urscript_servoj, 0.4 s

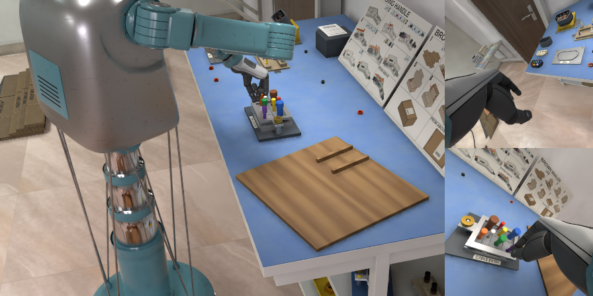R joints 75 30 -104 117 42 -107 140, 398 -166 109, 0 0 -100, 66 -75 0, 0, tips 13 40 125, 17 49 125, 6 43 72. L joints 72 101 -76 123 57 -62 64, 379 499 248, 0 0 -100, -87 -50 0, 26, tips 15 -18 124, 15 -75 125, 7 -43 74. Torso joints 424. Base. Camera -668 -1409 949, 51 69 -52, 77 -63 -8
servoj([1.3150, 0.5256, -1.8087, 2.0478, 0.7307, -1.8609, 2.4369]) # right
rq_move(255) # right
set_thumb([0.013, 0.040, 0.125]) # right
set_index([0.017, 0.049, 0.125]) # right
set_middle([0.006, 0.043, 0.072]) # right
servoj([1.2484, 1.7553, -1.3216, 2.1513, 0.9862, -1.0836, 1.1110]) # left
rq_move(185) # left
set_thumb([0.015, -0.018, 0.124]) # left
set_index([0.015, -0.075, 0.125]) # left
set_middle([0.007, -0.043, 0.074]) # left
set_torso([0.424])
set_base([0.000, 0.000, 0.0000])

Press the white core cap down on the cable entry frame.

servoj([1.3159, 0.5599, -1.8425, 2.1266, 0.7259, -1.8793, 2.4881]) # right
set_thumb([0.015, 0.042, 0.124]) # right
set_index([0.017, 0.050, 0.125]) # right
servoj([1.2474, 1.7547, -1.3224, 2.1513, 0.9846, -1.0831, 1.1121]) # left
